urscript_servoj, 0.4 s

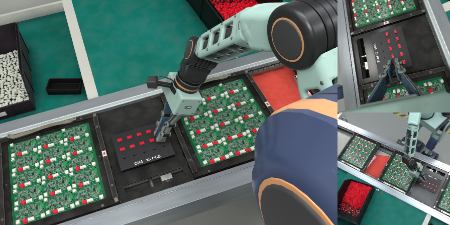R joints -27 41 3 97 35 42 75, 450 362 66, -13 40 -91, 96 30 0, 8. Torso joints 276. Base. Camera -141 300 898, 62 4 -78, -1 -100 -6
servoj([-0.4686, 0.7134, 0.0457, 1.7012, 0.6061, 0.7343, 1.3156])
rq_move(240)
set_torso([0.276])
set_base([0.000, 0.000, 0.0000])

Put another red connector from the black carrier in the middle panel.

servoj([-0.4623, 0.6903, 0.0408, 1.7076, 0.5997, 0.7535, 1.3184])
rq_move(244)
